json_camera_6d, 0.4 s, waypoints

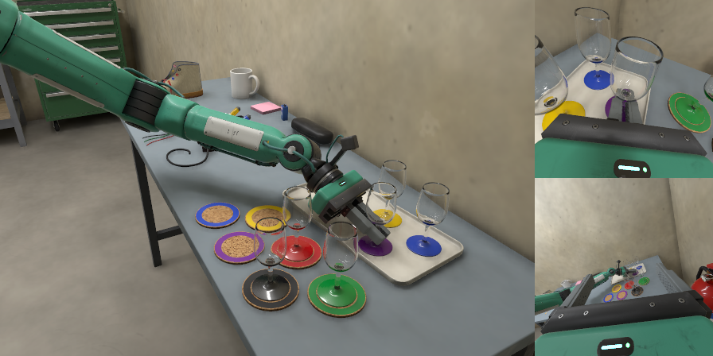R -267 -46 247, 83 -21 51, 53 59 -61, 110. L 196 99 721, 64 69 -33, -70 35 -62, 7. Camera 468, -1 -88 -48
{"right": {"position": [-0.267, -0.046, 0.247], "rotation": [0.177, -0.778, -0.603, 0.527, 0.592, -0.609], "gripper": 0.110}, "left": {"position": [0.196, 0.099, 0.721], "rotation": [0.311, -0.634, -0.708, -0.700, 0.351, -0.622], "gripper": 0.007}}

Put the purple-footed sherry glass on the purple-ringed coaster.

{"right": {"position": [-0.267, -0.046, 0.247], "rotation": [0.176, -0.778, -0.604, 0.527, 0.592, -0.609], "gripper": 0.110}, "left": {"position": [0.178, 0.068, 0.718], "rotation": [0.297, -0.630, -0.717, -0.726, 0.339, -0.599], "gripper": 0.000}}
